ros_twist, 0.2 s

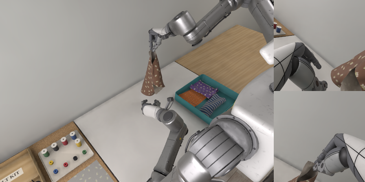R 631 -31 1225, 20 8 -98, 98 0 21, 0, tips 17 44 135, 20 56 136, 7 48 68, -11 47 60. L 545 59 968, 63 -64 -45, -68 -73 7, 21, tips 14 -25 134, 17 -77 136, 7 -47 80, -11 -44 71. Base. Camera -22 549 1783, 58 -41 -70, -62 -79 -5

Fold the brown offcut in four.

right_twist: {linear: {x: 0.000, y: -0.002, z: 0.000}, angular: {x: 0.00, y: 0.00, z: 0.00}}
right_gripper: {position: 0.000}
right_thumb: {thumb_x: 0.000, thumb_y: 0.000, thumb_z: 0.000}
right_index: {index_x: 0.000, index_y: 0.000, index_z: 0.000}
right_middle: {middle_x: 0.000, middle_y: 0.000, middle_z: 0.000}
right_ring: {ring_x: 0.000, ring_y: 0.000, ring_z: 0.000}
left_twist: {linear: {x: 0.010, y: -0.046, z: 0.003}, angular: {x: -0.16, y: 0.00, z: 0.55}}
left_gripper: {position: 0.021}
left_thumb: {thumb_x: 0.000, thumb_y: 0.000, thumb_z: 0.000}
left_index: {index_x: 0.000, index_y: 0.000, index_z: 0.000}
left_middle: {middle_x: 0.000, middle_y: 0.000, middle_z: 0.000}
left_ring: {ring_x: 0.000, ring_y: 0.000, ring_z: 0.000}
cmd_vel: {linear: {x: 0.000, y: 0.000}, angular: {z: 0.00}}
